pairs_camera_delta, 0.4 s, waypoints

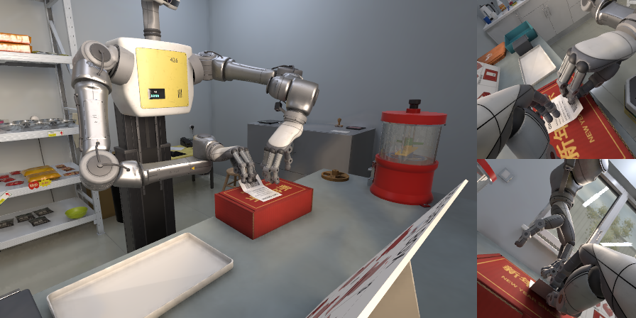R 35 60 790, 45 82 -35, 47 -55 -69, 0, tips 17 44 134, 25 56 135, 6 56 135, -11 53 130. L 118 37 786, 10 89 44, 69 -38 62, 69, tips 12 -9 134, 25 -93 135, 6 -94 135, -12 -94 131. Base. Camera 1165, 0 -97 -25

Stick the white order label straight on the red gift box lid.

R: position x=-1 y=+9 z=+3 rotation rx=+2.8 ry=-0.6 rz=+2.5 thumb thumb_x=-5 thumb_y=+11 thumb_z=-4 index index_x=-1 index_y=-7 index_z=-3 middle middle_x=-1 middle_y=-5 middle_z=-2 | L: position x=-14 y=+29 z=-9 rotation rx=-0.3 ry=+0.0 rz=+0.0 grip=-1 thumb thumb_x=+0 thumb_y=+0 thumb_z=+0 index index_x=+0 index_y=+1 index_z=+0 middle middle_x=+0 middle_y=-1 middle_z=+0 ring ring_x=+0 ring_y=+0 ring_z=+0 | base forward=+0 left=+0 turn_left=+0.0
